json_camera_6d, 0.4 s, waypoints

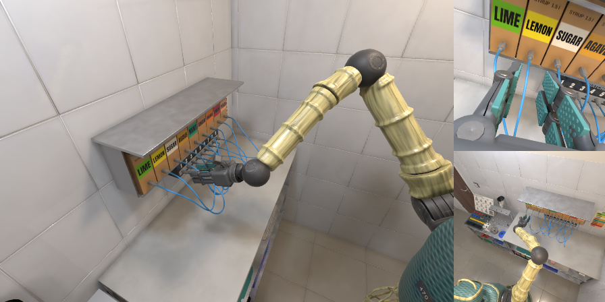R -103 82 782, -84 6 55, 43 -53 73, 32. Base. Camera 919, -2 -82 -57
{"arm": {"position": [-0.103, 0.082, 0.782], "rotation": [-0.335, -0.847, -0.413, 0.435, -0.528, 0.730], "gripper": 0.032}, "base": [0.000, 0.000, 0.000]}

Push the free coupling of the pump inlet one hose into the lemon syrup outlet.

{"arm": {"position": [-0.023, 0.095, 0.742], "rotation": [-0.335, -0.849, -0.409, 0.438, -0.525, 0.730], "gripper": 0.032}, "base": [-0.001, 0.000, 0.000]}
